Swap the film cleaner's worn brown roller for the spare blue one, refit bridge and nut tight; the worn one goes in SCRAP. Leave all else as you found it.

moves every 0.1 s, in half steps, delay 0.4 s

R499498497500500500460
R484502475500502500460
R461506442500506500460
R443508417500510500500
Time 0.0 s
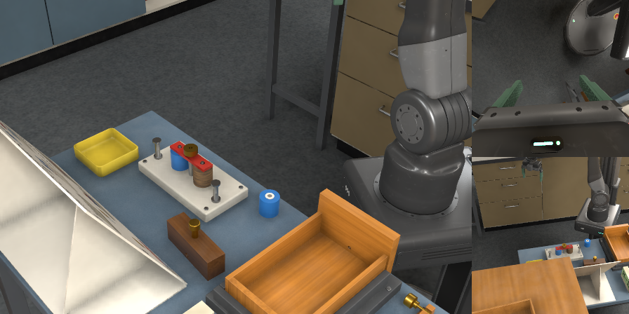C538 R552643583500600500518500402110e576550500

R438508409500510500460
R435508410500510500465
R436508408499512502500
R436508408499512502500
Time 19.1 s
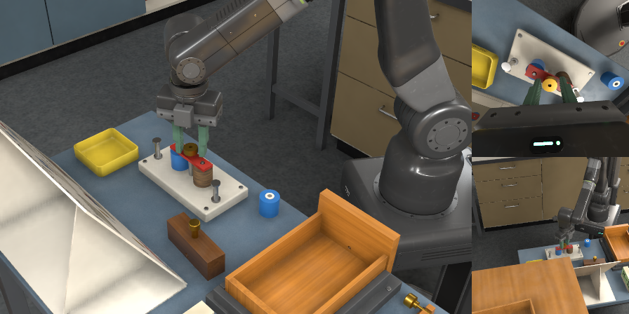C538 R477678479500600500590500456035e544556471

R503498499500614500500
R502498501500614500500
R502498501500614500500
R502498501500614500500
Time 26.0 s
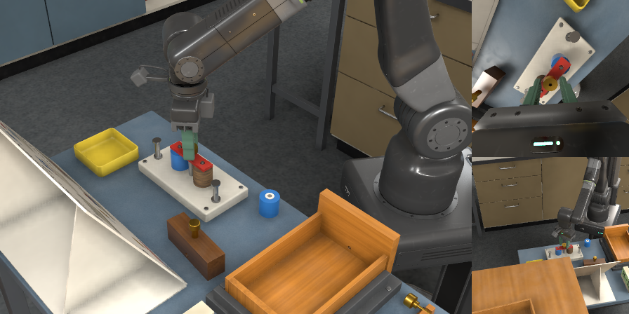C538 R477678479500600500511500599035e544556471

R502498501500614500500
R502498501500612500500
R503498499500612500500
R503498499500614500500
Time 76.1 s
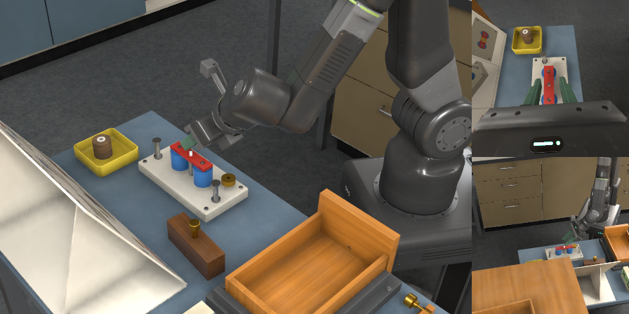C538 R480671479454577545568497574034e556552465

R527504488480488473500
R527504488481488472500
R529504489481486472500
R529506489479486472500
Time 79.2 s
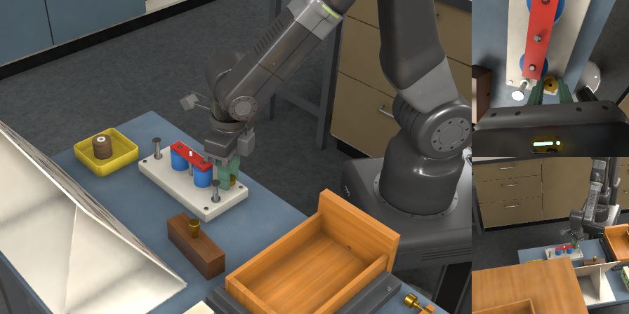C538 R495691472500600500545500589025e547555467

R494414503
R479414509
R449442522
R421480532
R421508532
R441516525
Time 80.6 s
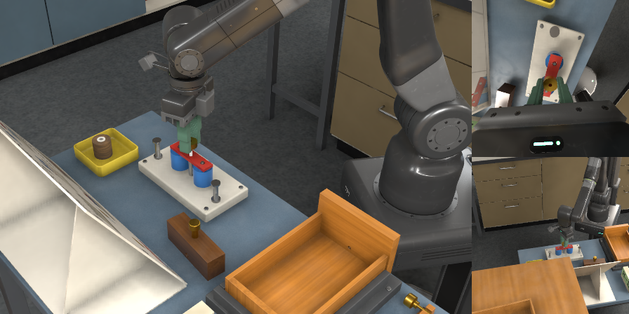C538 R477675479500600500545500589025e546555472

R502508501
R501508498
hold
hold
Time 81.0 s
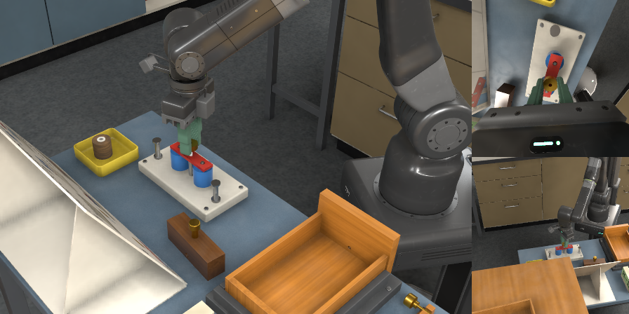C538 R477677479500600500545500589025e545556471

R502500501500542500500
R502500501500586500500
R502500501500606500500
R502500501500608500500
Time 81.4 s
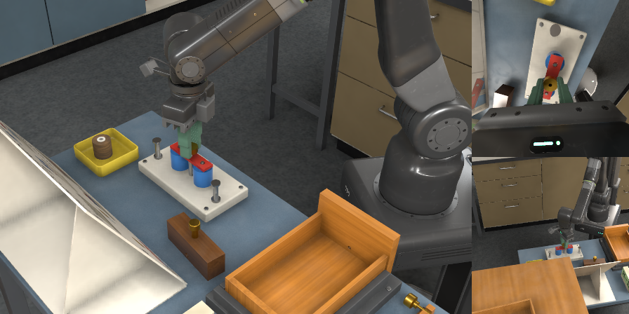C538 R477678479500600500545500589025e544556471

R502500501500606500500
R502500501500606500500
R502500501500608500500
R502500501500608500500
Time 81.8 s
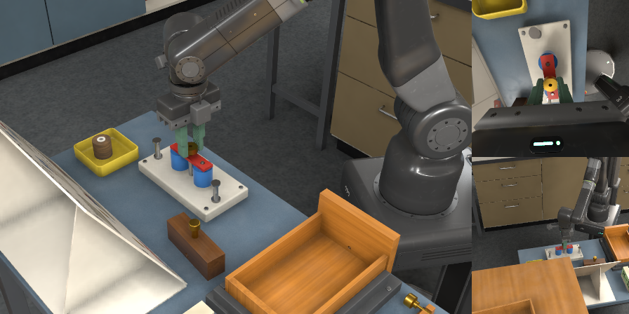C538 R477678479500600500588500548025e544556471

R502500501500606500500
R502500501500606500500
R503500499500606500500
R503500499500606500500
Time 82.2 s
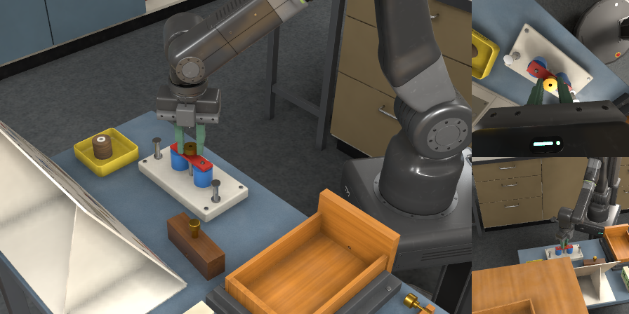C538 R477678479500600500596500471025e544556471

R503500499500608500500
R502500501500608500500
R503500499500606500500
R503500499500606500500
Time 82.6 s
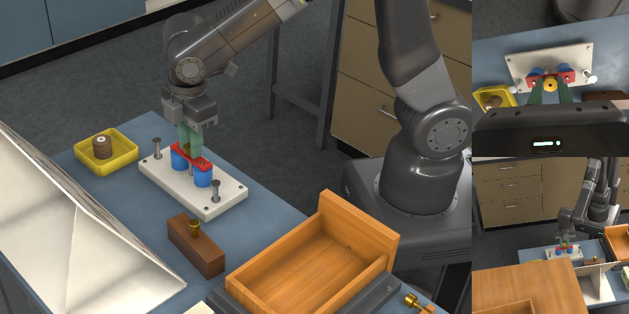C538 R477678479500600500548500412025e544556471

R503500499498608499500
R503500499500608500500
R503500499500606500500
R503498499500606500500
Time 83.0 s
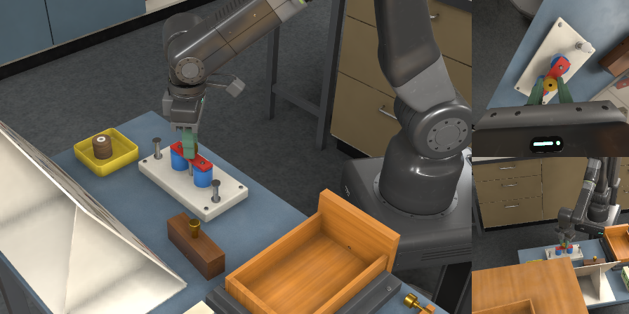C538 R477678479500600500471500404025e544556471

R503498499500608500500
R503498499500608500500
R503498499500606500500
R503498499500606500500
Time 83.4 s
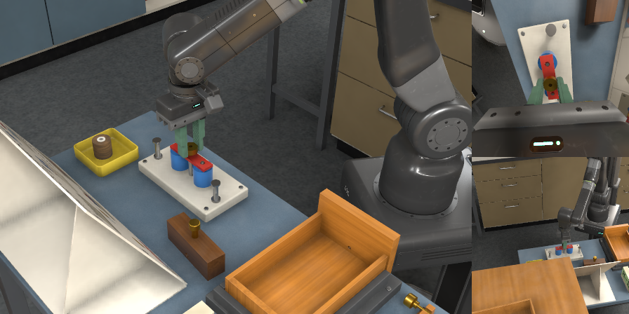C538 R477678479500600500412500453025e544556471

R501498498500606500500
R501498498500608500500
R501498498500608500500
R501498498500600500500
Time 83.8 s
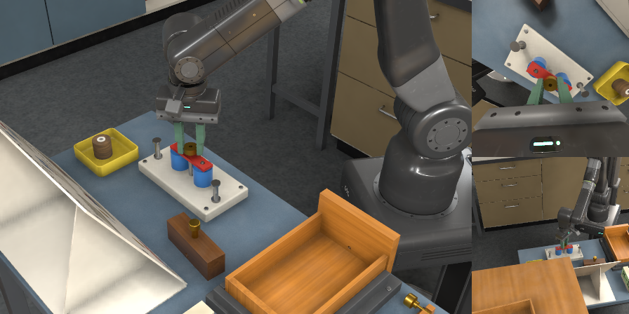C538 R477678479500600500405500530025e544556471

R501498498500562500500
R501498498500522500500
hold
R501498498500500500500
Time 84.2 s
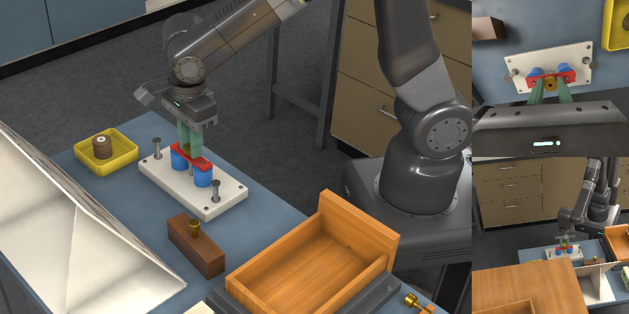C538 R477678479500600500454500589025e544556471

hold
R501498498500500500510
R501498498500496500500
R501498498500494500500
R501498498500494500500
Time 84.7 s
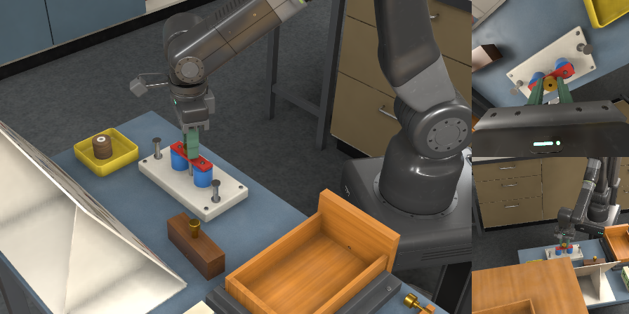C538 R477678479500600500471500596025e544556471

R502500501500494500500
R502500501500490500500
R502500501500482500500
R503498499499446502500
R503498499499410502500
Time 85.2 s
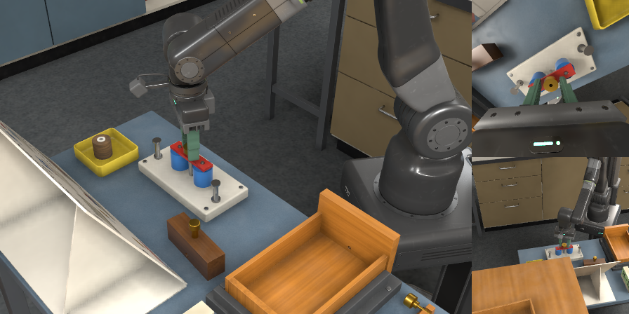C538 R477678479500600500468500595035e544556471

R502498501500392500500
R502498501500386500500
R502500501500386500500
R502500501500386500500
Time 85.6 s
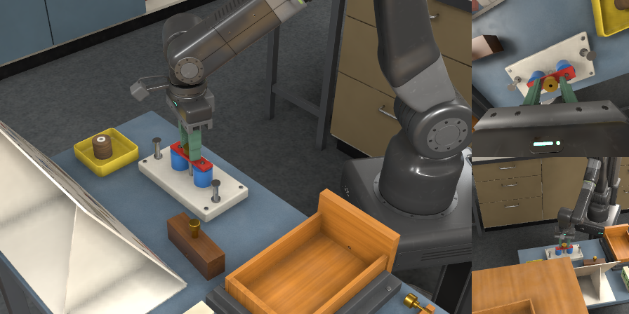C538 R477678479500600499443500582035e544556471

R503498499500386500500
R503498499500388500500
R503498499500388500500
R502500501500386500500
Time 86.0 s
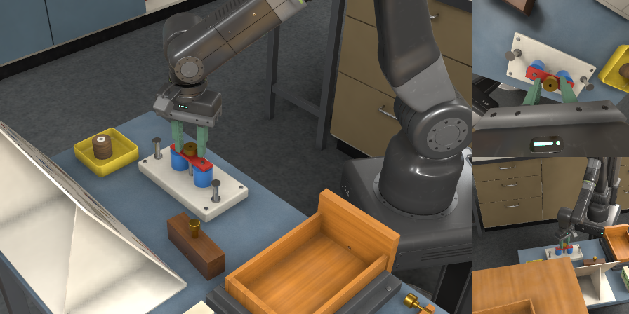C538 R477678479500600500401500513035e544556471

R500498500500386500500
R502498501500386500500
R502498501500386500500
R502500501500388500500
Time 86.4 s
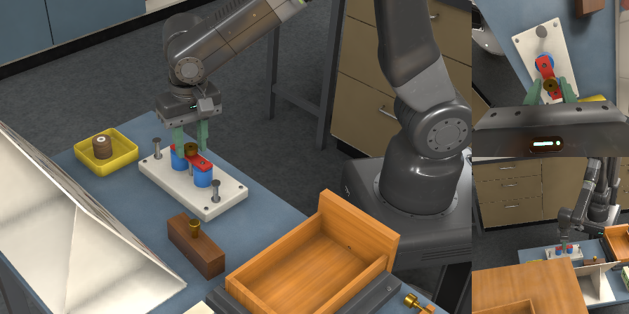C538 R477678479501600500424500435035e544556471

R501500498500388500500
R503500499500386500500
R502498501500386500500
R502498501500386500500
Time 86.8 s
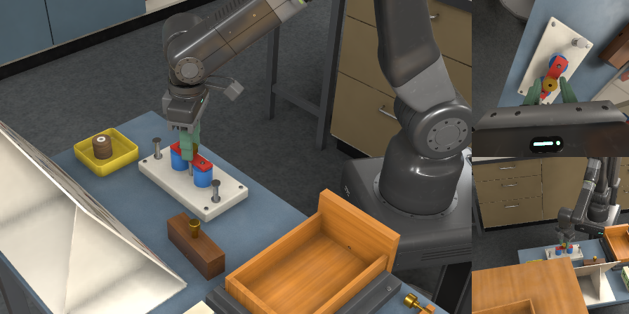C538 R477678479500600500498500400035e544556471

R502498501500388500500
R503498499500388500500
R503498499500386500500
R503500499500386500500
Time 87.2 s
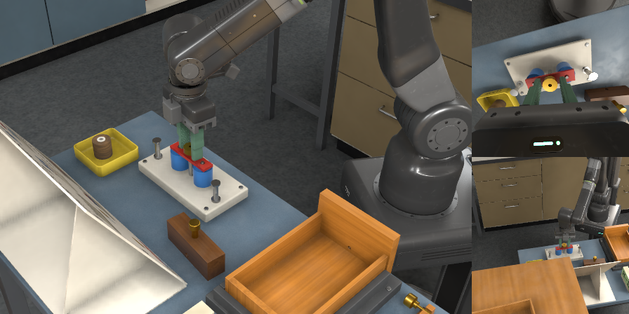C538 R477678479500600500573500431035e544556471

R502500501500386500500
R500498500500386500500
R500498500499388502500
R503500499499388502500
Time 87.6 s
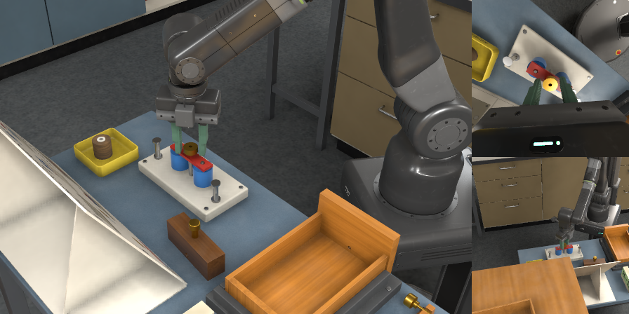C538 R477678479500600500600500508035e544556471

R502500501500386500500
R502498501500394500500
R502498501500434500500
R503498499500476500500
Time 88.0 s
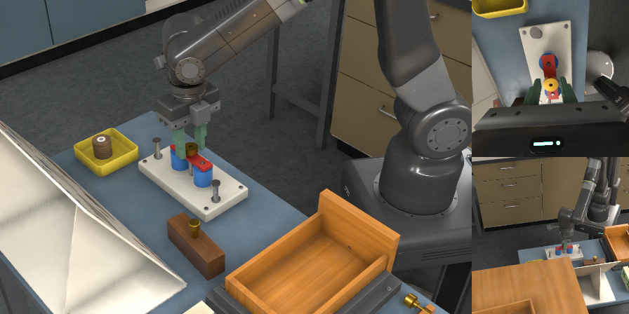C538 R477678479499600500561500579035e544556471

R503498499500496500500
hold
R502500501500500500480
hold
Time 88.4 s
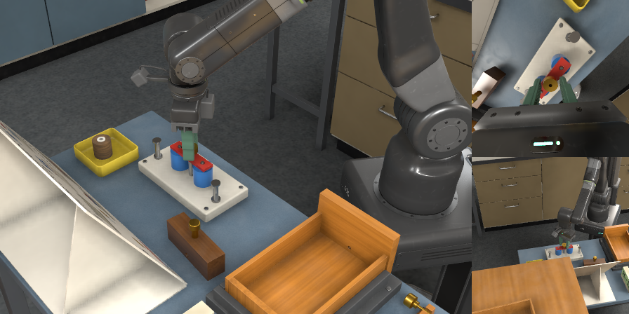C538 R477678479500600500504500600035e544556471

hold
hold
R503498499500508500500
R503498499500544500500
R503498499500584500500
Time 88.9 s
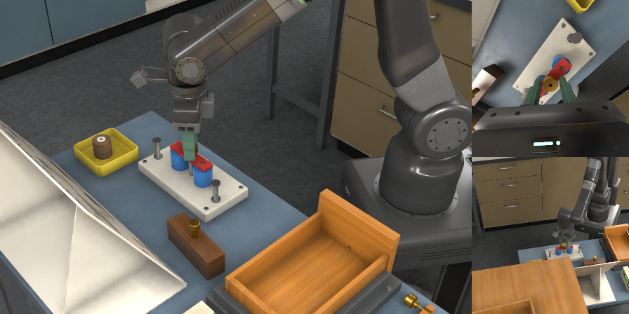C538 R477678479500600500504500600027e544556471

R503498499500604500500
R503498499500606500500
R503498499500606500500
R503498499500608500500
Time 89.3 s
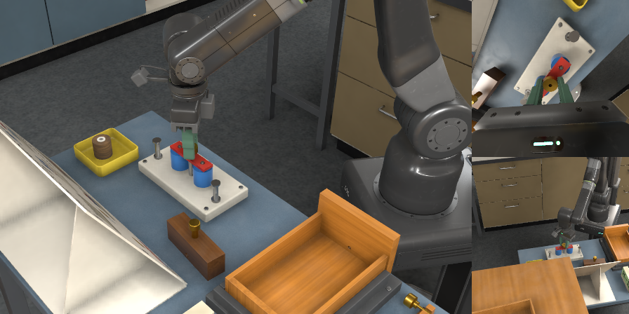C538 R477678479500600500525500597027e544556471

R503498499500608500500
R503498499500608500500
R503498499500608500500
R503498499500608500500
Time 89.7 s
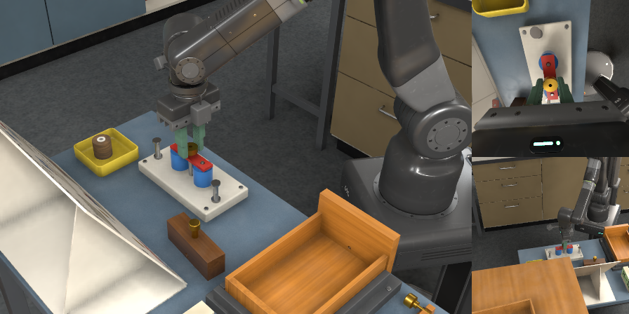C538 R477678479500600500586500550027e544556471

R503498499500606500500
R503498499500606500500
R503498499500608500500
R503498499500608500500
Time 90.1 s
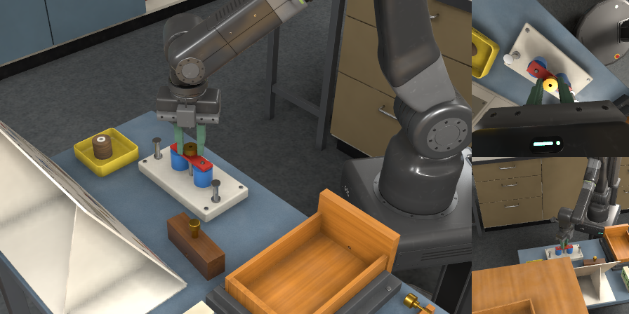C538 R477678479500600500596500473027e544556471

R503498499500608500500
R503498499500608500500
R503498499500608500500
R503498499500606500500
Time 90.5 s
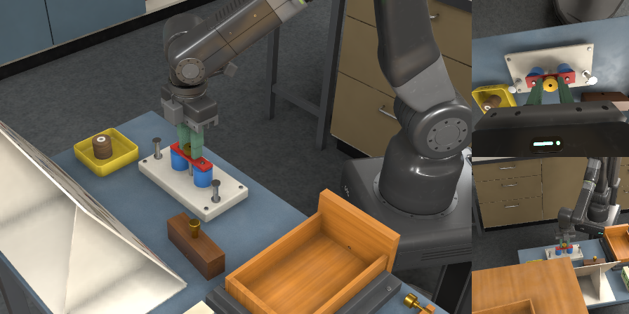C538 R477678479500600500549500413027e544556471

R503498499500606500500
R503498499500608500500
R503498499500608500500
R503498499500608500500
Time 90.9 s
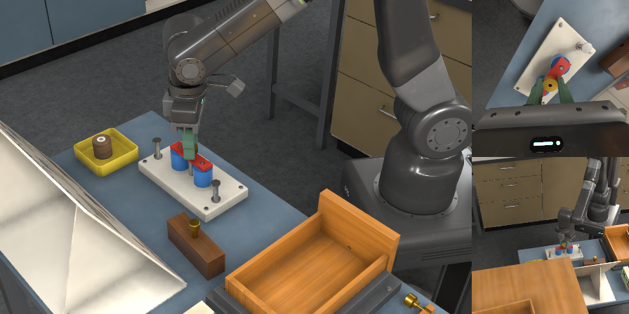C538 R477678479500600500472500404027e544556471

R503498499500608500500
R503498499500608500500
R503498499500608500500
R503498499500606500500
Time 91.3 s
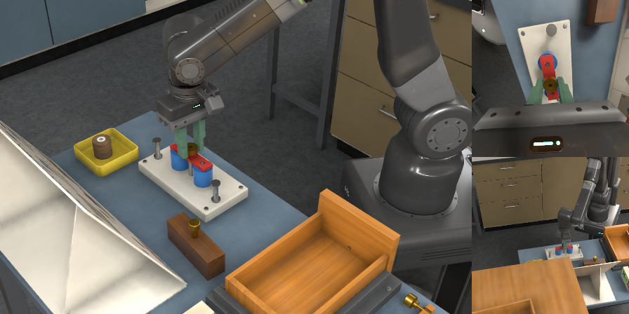C538 R477679479500600500412500453027e544556471

R503498499500606500500
R503498499500608500500
R503498499500608500500
R503498499500600500500
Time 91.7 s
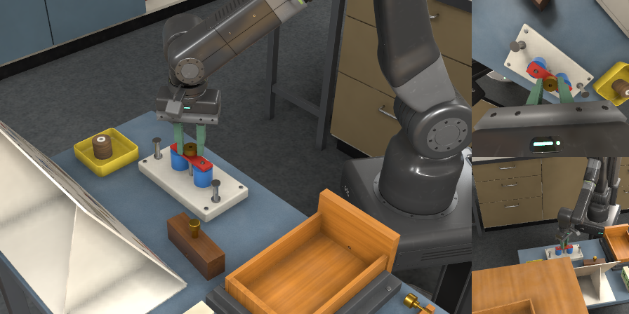C538 R477679479500600500405500530027e544556471

R503498499500564500500
hold
hold
hold
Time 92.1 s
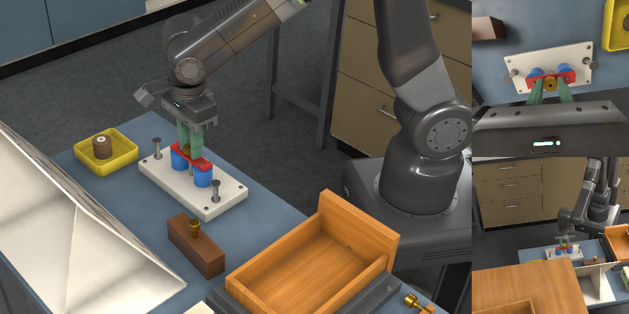C538 R477679479500600500453500589027e544556471

R503498499500498500510
R503498499500496500508
R503498499500494500500
R503498499500494500500
R502498501500492500500
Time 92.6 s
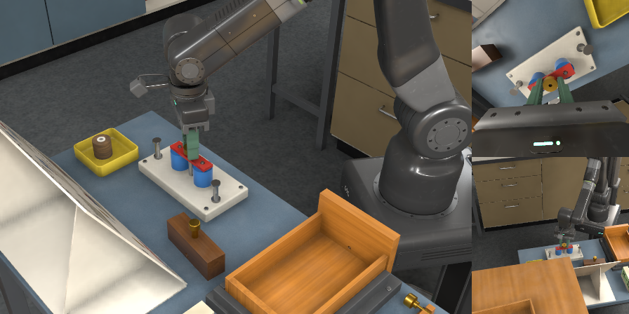C538 R477679479500600500471500596027e544556471

R502498501500482500500
R502500501500446500500
R503500499500410500500
R503498499500390500500
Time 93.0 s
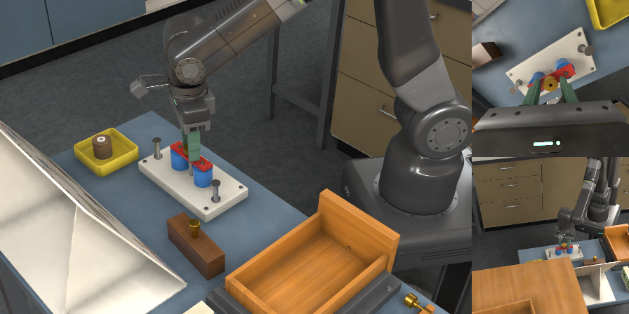C538 R477678479500600500467500594035e544556471

R503498499500386500500
R502498501498386499500
R500500500498388499500
R500500500499388502500
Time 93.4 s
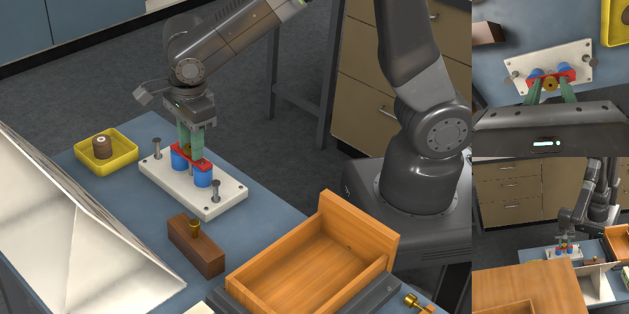C538 R477679479500600500428500569035e544556471

R503498499499386502500
R503498499500386500500
R502498501500386500500
R502500501500386500500
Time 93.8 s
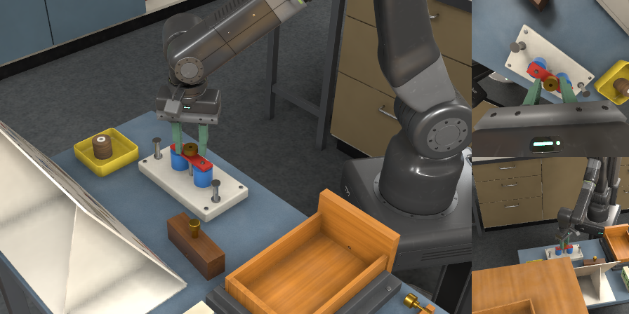C538 R477679479501600500400501492035e544556471

R502498501500388500500
R502498501500388500500
R502498501500386500500
R503500499500386500500
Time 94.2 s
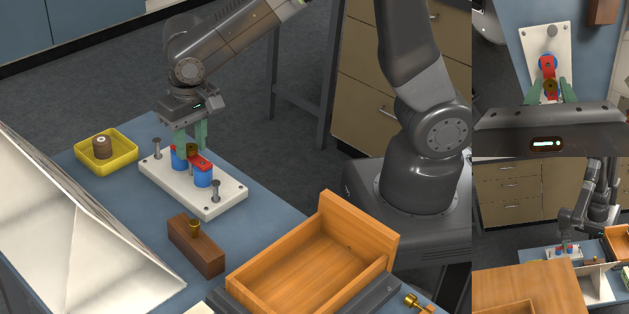C538 R477678479500600500440500420035e544556471

R501500498500386500500
R500498500500386500500
R502498501500388500500
R502498501499388502500
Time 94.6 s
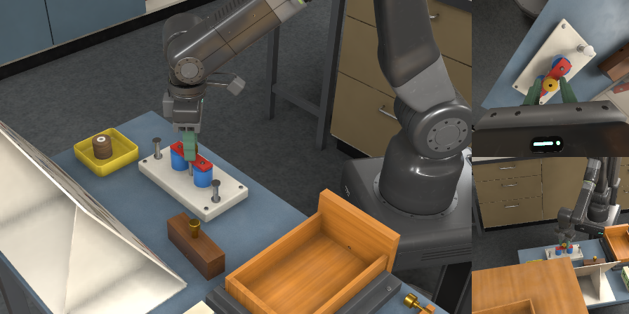C538 R477678479501600500519500402035e544556471

R503500499499386502500
R503500499500386500500
R502498501500386500500
R502498501500388500500
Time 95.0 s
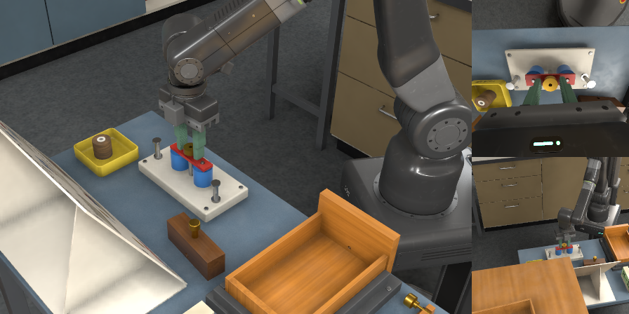C538 R477678479500600500585500448035e544556471

R502498501500388500500
R503500499499386502500
R501500498499386502500
R502498501500386500500
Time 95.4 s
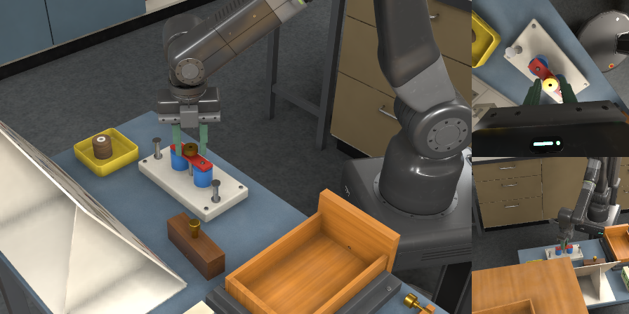C538 R477678479500600500596500529035e544556471

R502498501500394500500
R502498501500434500500
R503498499499476502500
hold
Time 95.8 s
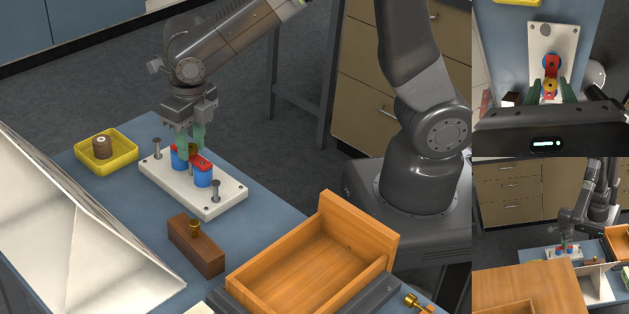C538 R477679479500600500543500590035e544556471

R502500501500500500500
R502500501500500500480
hold
hold
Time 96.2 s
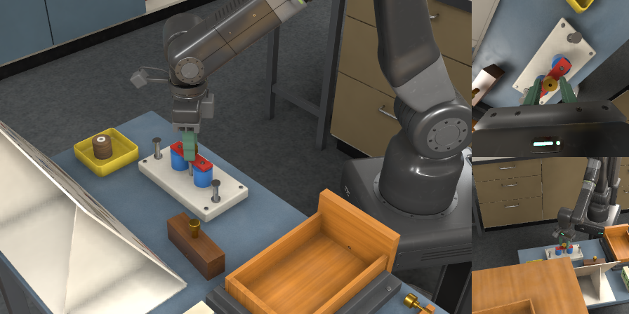C538 R477678479500600499504501600035e544556471

hold
hold
hold
R501498498500508500500
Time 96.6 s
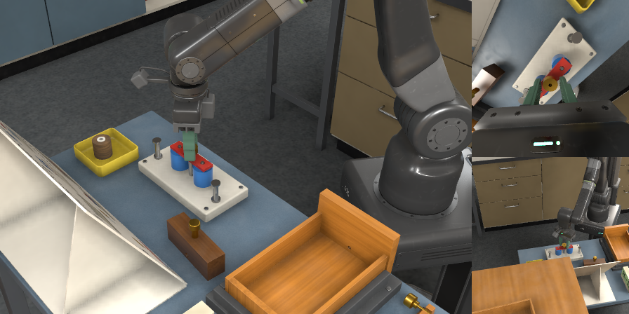C538 R477679479500600499504501600027e544556471

R501498498500544500500
R500498500500584500500
R500498500500604500500
R502498501500608500500
R502498501500608500500
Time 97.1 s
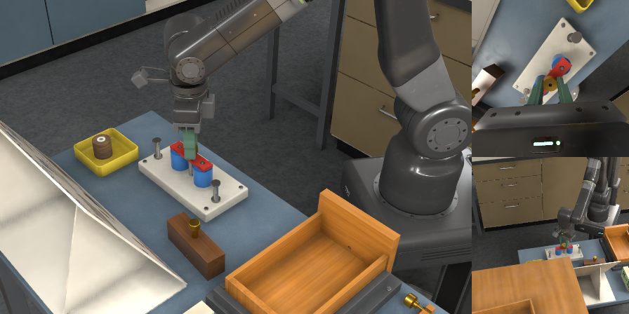C538 R477679479500600500510501600025e544556471

R502498501500608500500
R502498501501608498500
R502498501501606498500
R502498501500606500500
